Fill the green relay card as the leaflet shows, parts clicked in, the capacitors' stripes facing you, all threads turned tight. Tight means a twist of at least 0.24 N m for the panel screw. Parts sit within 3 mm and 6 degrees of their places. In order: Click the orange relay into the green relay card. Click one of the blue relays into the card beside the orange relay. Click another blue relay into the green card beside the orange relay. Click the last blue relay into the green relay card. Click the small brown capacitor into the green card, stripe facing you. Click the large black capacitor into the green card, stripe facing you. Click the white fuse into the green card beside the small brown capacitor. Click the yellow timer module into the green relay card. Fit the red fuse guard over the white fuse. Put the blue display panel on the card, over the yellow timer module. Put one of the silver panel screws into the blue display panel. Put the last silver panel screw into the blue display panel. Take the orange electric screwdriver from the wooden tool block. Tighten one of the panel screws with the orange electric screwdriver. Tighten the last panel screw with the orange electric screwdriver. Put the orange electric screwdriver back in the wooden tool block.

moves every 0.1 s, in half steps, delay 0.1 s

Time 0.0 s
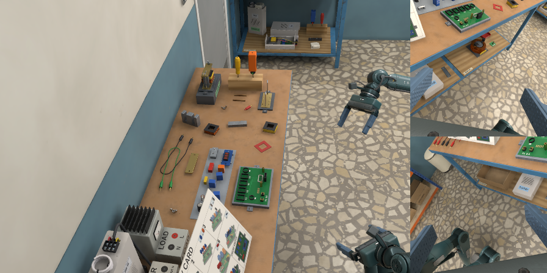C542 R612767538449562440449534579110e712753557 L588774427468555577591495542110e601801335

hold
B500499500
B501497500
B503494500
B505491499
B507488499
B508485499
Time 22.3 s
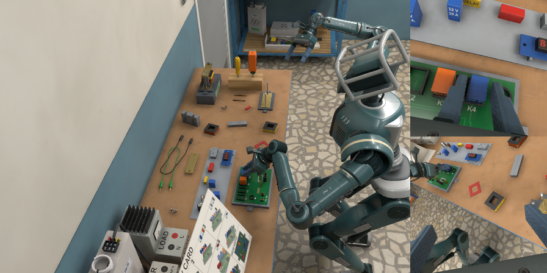C542 R579767666446562443453534582110e680753680 L508827550435575514520500598030e555803469

L500498500
L497476499
L487456498
L456460491
L421478483499500498503
L400492479
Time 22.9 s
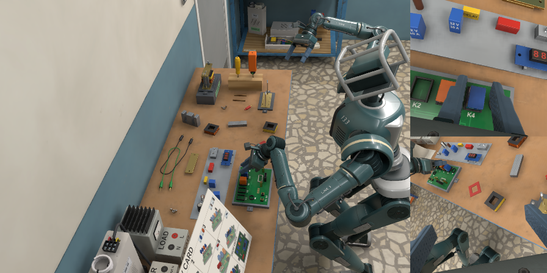C542 R579767666446562443453534582110e680753680 L504821549435575514520500598030e553800470

L395502477500498500503
L398506478
L405508479500500500500
L431520484500500500500
L463528491
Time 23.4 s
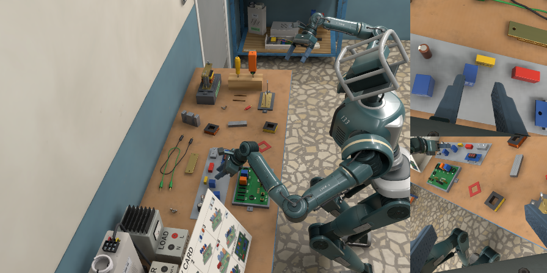C542 R579767666446562443453534582110e680753680 L478820543436576513520499598035e551797473

L485522497
hold
hold
hold
L500514500
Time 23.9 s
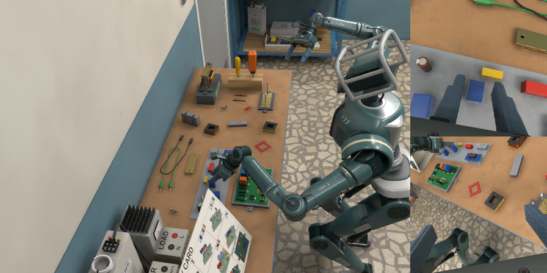C542 R579767666446562443453534582110e680753680 L473824542436575513519499598035e550798475

L498528501
L498534501501500502500
L498530501
L500518500
L500506500
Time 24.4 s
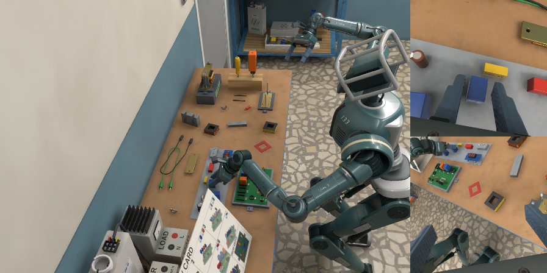C542 R579767666446562443453534582110e680753680 L472831543435575514519499598035e551801475

hold
L500500500500500500466
L500500500
hold
hold
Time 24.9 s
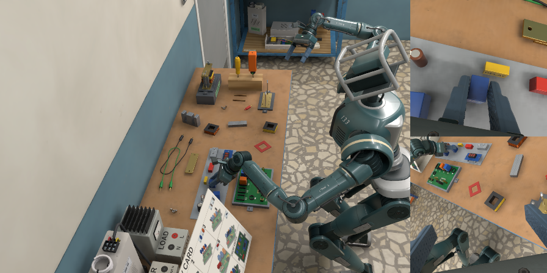C542 R579767666446562443453534582110e680753680 L472831543435575514519499598021e552801475

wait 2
L500496500
L502478499
L507458496
L536456486
L568470475
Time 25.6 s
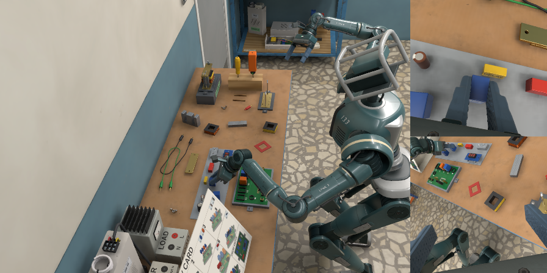C542 R579767666446562443453534582110e680753680 L473827542435575514519499598020e551799474

L589482465499502498500e530490436
L594488462e536488433
L594492462e539490439
L587496466
L563510478
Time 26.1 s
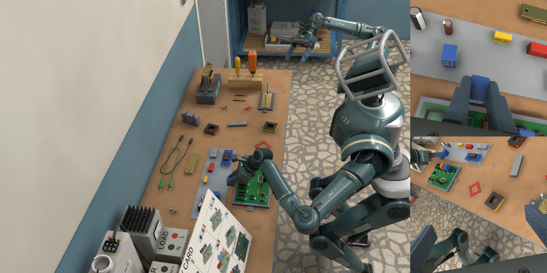C542 R579767666446562443453534582110e680753680 L495821534435575514520500598020e559797458

L534522487
L513518495
L503506498
hold
hold
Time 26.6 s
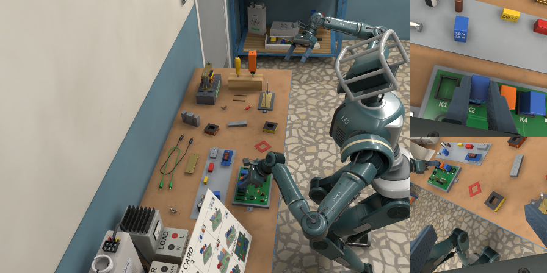C542 R579767666446562443453534582110e680753680 L504824530436575514520500598020e564797453

L502506499
L502510499
L500510500
L500506500
L501506502
L500508500
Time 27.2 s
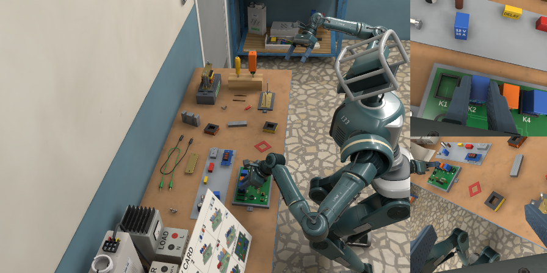C542 R579767666446562443453534582110e680753680 L504826530436575514520500598020e564798453

L500514500
L498520501
L497526499
L496530500498500497500
L496532500
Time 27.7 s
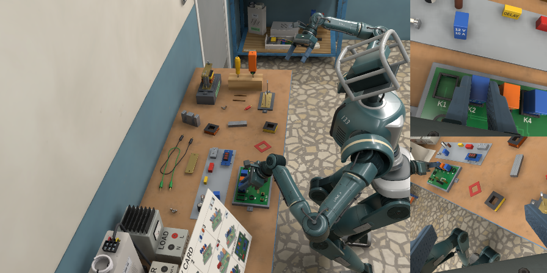C542 R579767666446562443453534582110e680753680 L504827530434574514520500598020e565798453

L496530500499500494500
hold
hold
L494540501499500494500
L489550502
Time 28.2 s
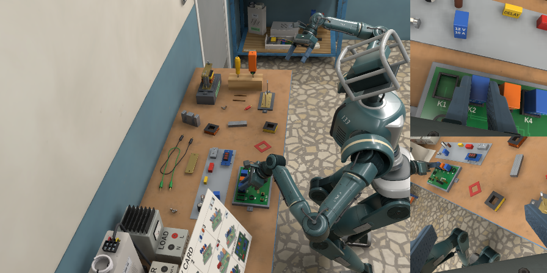C542 R579767666446562443453534582110e680753680 L504827530435575514520500598020e565799453

L489550502
L491544501
L494534501
L497520499500500496500
L500508500499500498500
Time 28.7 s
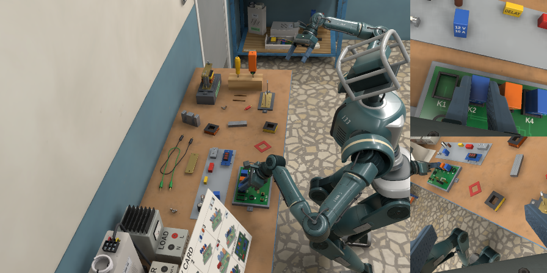C542 R579767666446562443453534582110e680753680 L504828530435575514520500598020e565799453

L502498499
L503494501500500500500
hold
hold
L503494501500500500510
hold
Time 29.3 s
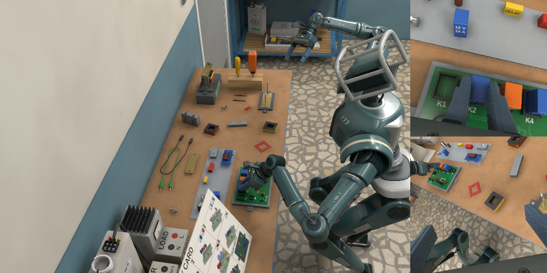C542 R579767666446562443453534582110e680753680 L504828530435575514520500598020e565799453

hold
hold
L499498498
L499482498
L493466500
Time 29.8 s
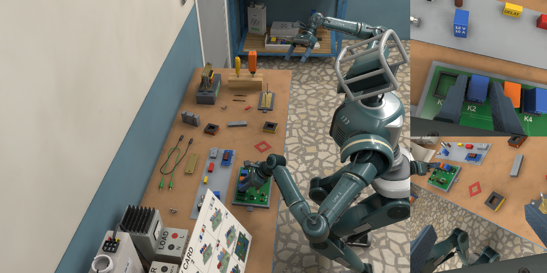C542 R579767666446562443453534582110e680753680 L504827530435575514520500598030e565799453

L470462496500498500500
L444468491499494498503
L425486485501490497500e479488519
L415500484502490499504
L414508483500490500500
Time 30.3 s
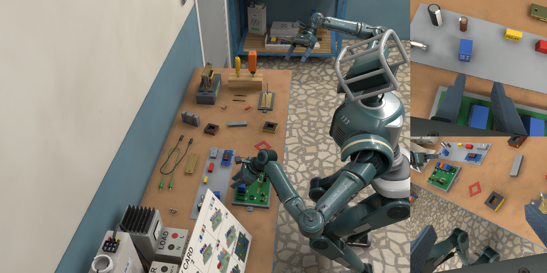C542 R579767666446562443453534582110e680753680 L494820528435575511516500599033e561795456

L425512485500492500500
L450520489500494500500
L475526493
L492520498
hold
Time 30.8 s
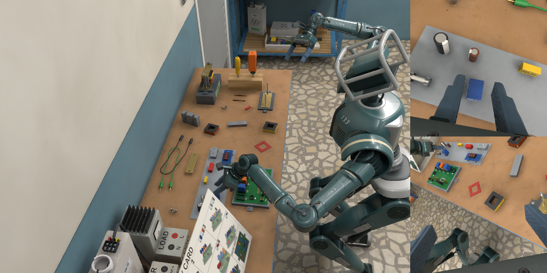C542 R579767666446562443453534582110e680753680 L478823525435576507510499599035e557796462

hold
L498516501
L497530502
L498536501
L498530501
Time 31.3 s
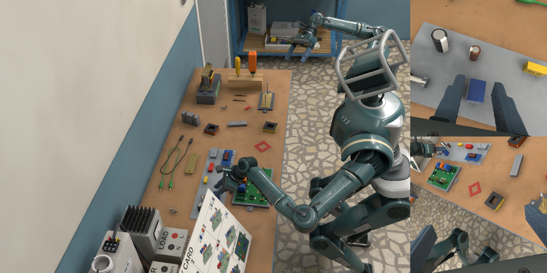C542 R579767666446562443453534582110e680753680 L477827525435576507510499599035e557798462

L500518500
hold
hold
L500500500502498499466
hold
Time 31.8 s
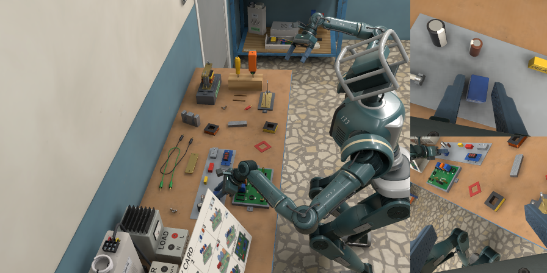C542 R579767666446562443453534582110e680753680 L477832525435576507510499599035e558800462

L500500500500500500500
hold
L500496500
L502476499
L510454497
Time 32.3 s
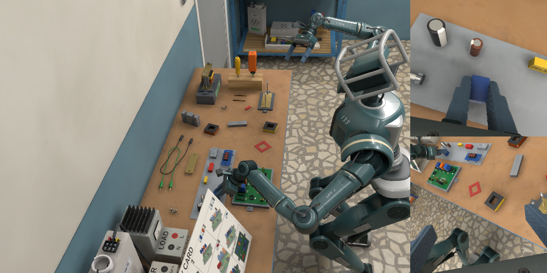C542 R579767666446562443453534582110e680753680 L477831525435576507510499600020e558800462

L543454491500506500500
L580468486500510500500
L598480483498512501500
L597488481497512499500
L573504486499510498500e539482455
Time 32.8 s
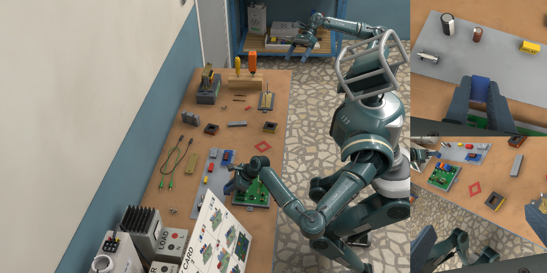C542 R579767666446562443453534582110e680753680 L491822523435575511516499599020e564796453

L543520491
L520518498
L505508501500502500500
L500502500
hold
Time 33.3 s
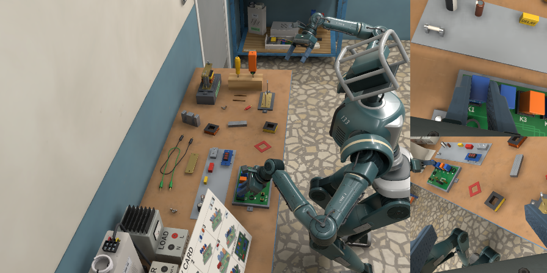C542 R579767666446562443453534582110e680753680 L502824521436576513520500598020e570794446

hold
L500506500
L500510500
L500510500
L500506500
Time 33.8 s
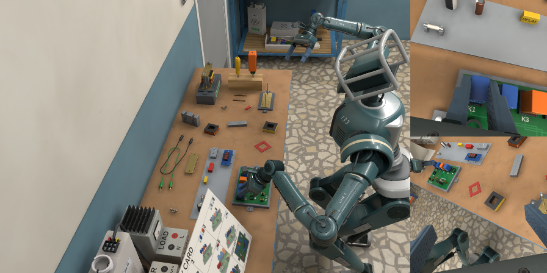C542 R579767666446562443453534582110e680753680 L502826521436576514521500598020e570794446

L500506500
L500506500
L499512498499500498500
L497520499
L496524500
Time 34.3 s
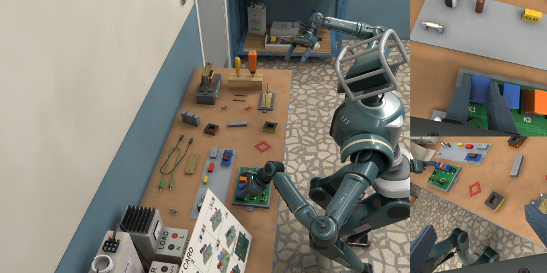C542 R579767666446562443453534582110e680753680 L502827521436576514521500598020e570795446

L496530500498500497500
hold
hold
hold
L491538501499500494500
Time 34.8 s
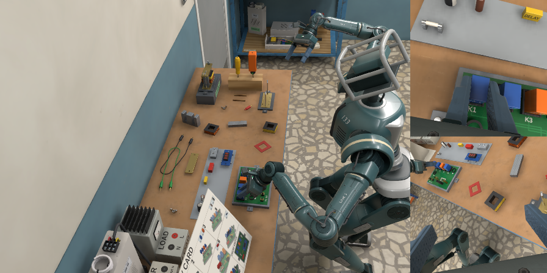C542 R579767666446562443453534582110e680753680 L502828521436575513521500598020e570795446

L489548502
L489544502
hold
L493532500
L496520500501500497500
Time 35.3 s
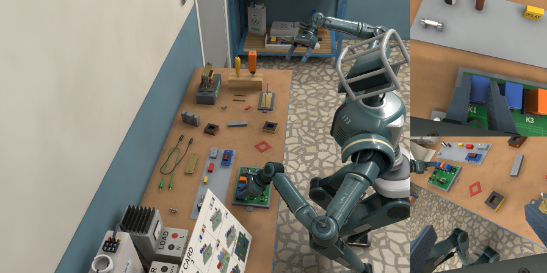C542 R580767666446562443453534582110e680753680 L502828521436576513521500598020e570795447

L499508498
L502496499500500500500
L502494499
hold
hold
hold
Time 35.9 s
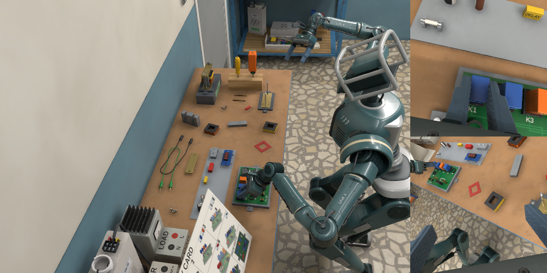C542 R579767666446562443453534582110e680753680 L502828521436576514521500598020e570795446

L502494499500500500510
hold
hold
hold
L498488501
L496464500
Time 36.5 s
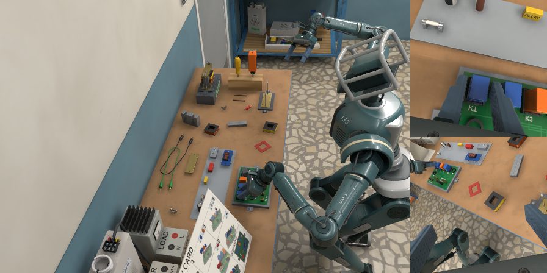C542 R579767666446562443453534582110e680753680 L502828520436576514521500598030e571795446

L476456502498508497500
L444468507495520491500
L423490510492530486500
L414502510494534485500
L411510510494534485500
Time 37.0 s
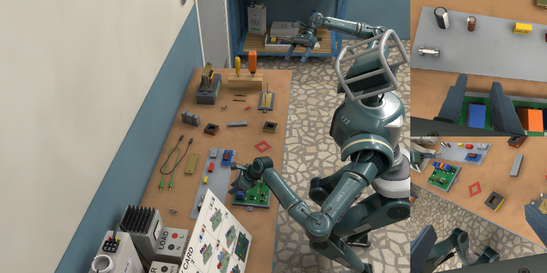C542 R579767666446562443453534582110e680753680 L492820522443580519534502594030e565792451

L412512507492534486500
L414512508492534486500
L419510507492532486500
L430514506491528489500
L451524503494520494500
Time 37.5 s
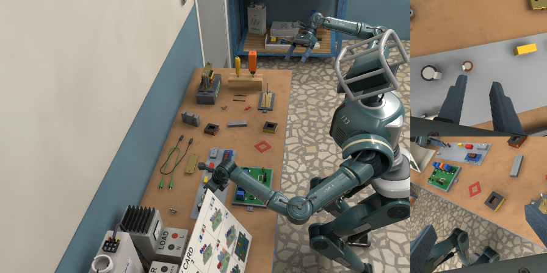C542 R579767666446562443453534582110e680753680 L469822524463588529561500579030e551790468

L473530502496510498500
L490520499499504498500
hold
hold
hold
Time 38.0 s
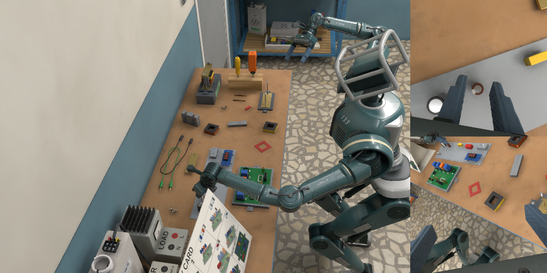C542 R579767666446562443453534582110e680753680 L462827525469590531569499572030e547789478

L497514502498496501500
L496526505498494501500
L499532505
L501528502500496500500
L500516500
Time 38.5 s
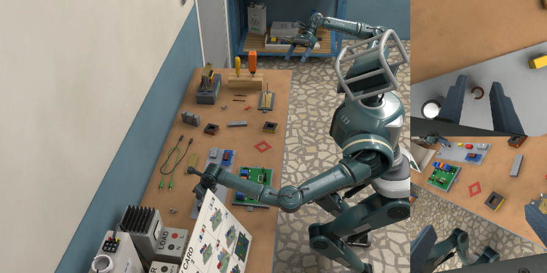C542 R579767666446562443453534582110e680753680 L461831526468590529567500574030e547791479

L500504500
hold
L500500500500500500470
hold
hold
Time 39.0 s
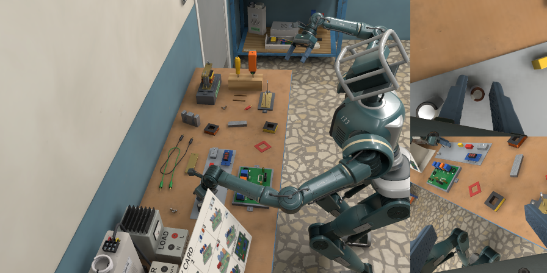C542 R579767666446562443453534582110e680753680 L461833526468590529566500575024e547792479

hold
L500496500
L503476501
L504456500500496500500
L519456496500484500500
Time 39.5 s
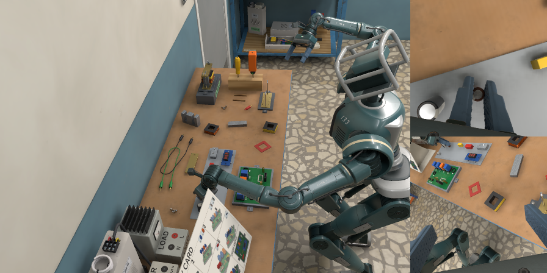C542 R579767666446562443453534582110e680753680 L461831526468590529566500575014e547791478

L534470494500472500500
L545482495500464500500
L545488495502462499500
L547488494502462499500
L546490492500464500500
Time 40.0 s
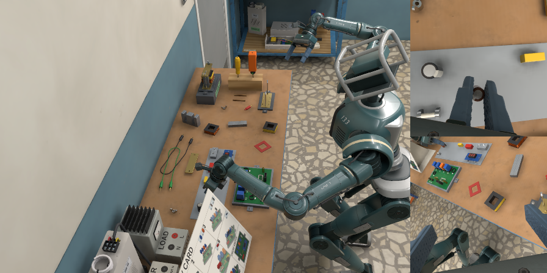C542 R579767666446562443453534582110e680753680 L470823524461590520545500589014e551790469

L547490494500464500500
L545490495502462499500
L545490495502462499500
L547488494499462498500
L549488493499462498500
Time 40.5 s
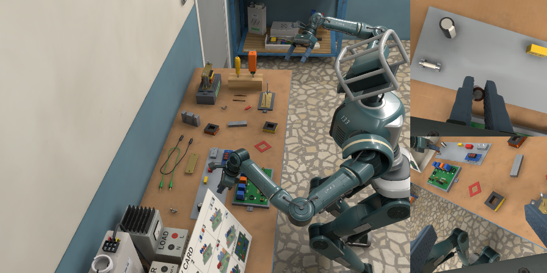C542 R579767666446562443453534582110e680753680 L483821522457590506512499599014e554790463

L546488492500464500500
L546490492500464500500
L549490493501462497500
L550490494501462497500e497492502
L550490494500462500500e495484503
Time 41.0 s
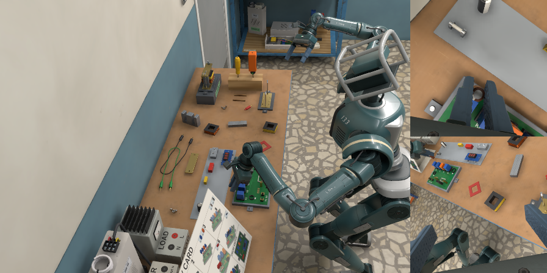C542 R579767666446562443453534582110e680753680 L496818520458590491478499597014e555790462

L547494494500464500500e496478500
L549502493500464500500e498478497
L547520494501464497500e500484496
L543536494501468497500e499484498
L529546497500480500500e501488495
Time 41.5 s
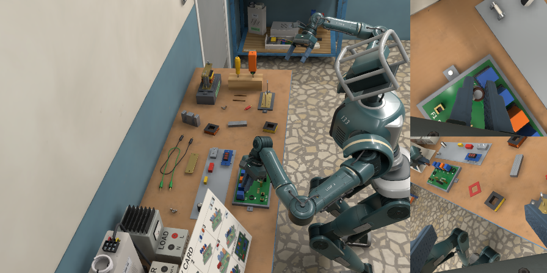C542 R579767666446562443453534581110e680753680 L509818518464590478446499584014e554785462

L513546499500492500500e501492497
L504528500e500496500
L500510500
hold
hold
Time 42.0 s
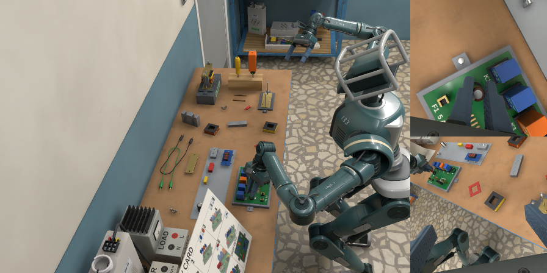C542 R579767666446562443453534582110e680753680 L513827518466591474438500579014e554783461

L500506500500498500500
L502510499498498501500
L500508500
L500504500
L500506500
L500510500
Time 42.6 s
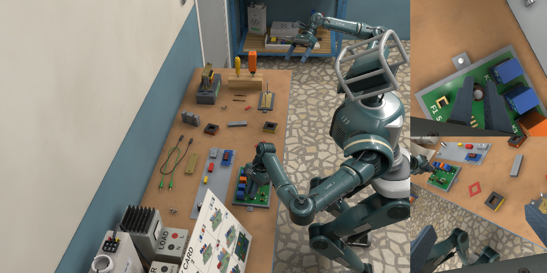C542 R579767666446562443453534582110e680753680 L513828518466590473438500578014e554784461

L499516498
L498522497
L497528495
L494536494
L494538494
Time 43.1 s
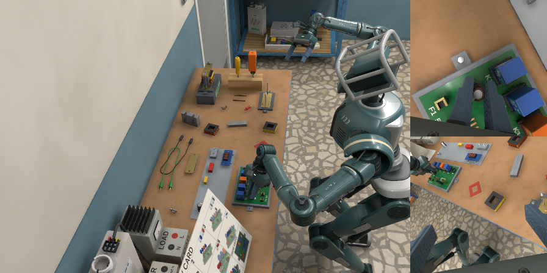C542 R579767666446562443453534581110e680753680 L513830518466590474438499578014e554785461

L495536496501500497500
L498526497
L499514498
L500502500
L503494501499500498500
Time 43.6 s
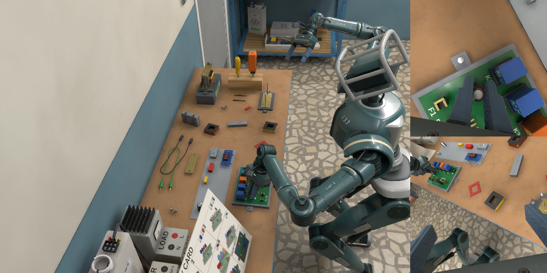C542 R579767666446562443453534582110e680753680 L513830518465590474438499578014e554785461

L501492502
hold
hold
L501490502500500500510
hold
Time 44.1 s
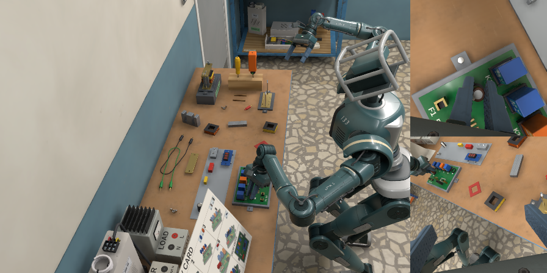C542 R579767666446562443453534582110e680753680 L513830518466590473438500578014e554785461

L503494501
hold
L500492500
L499470498
L482452497498504501500
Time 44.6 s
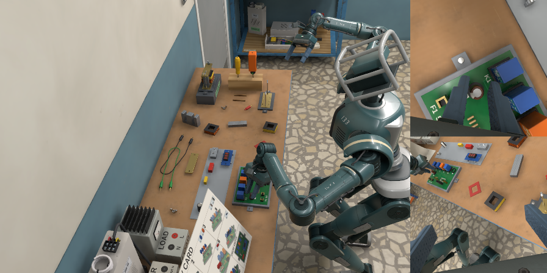C542 R579767666446562443453534582110e680753680 L513827518466590473438499578024e554784461

L452448493499512505503
L424460488496520509504
L408486484494524513500
L399502484495528515503
L394508485495528515500e498498504
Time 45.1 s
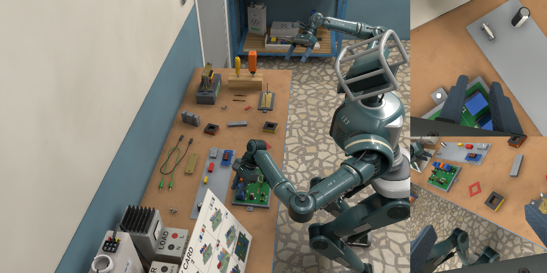C542 R579767666446562443453534582110e680753680 L496818515455586477451498587031e553780461

L394510485495528515500e495498507
L394510485495528515500
L399508484495528515504
L401508485495528515500
L422514489495522512500
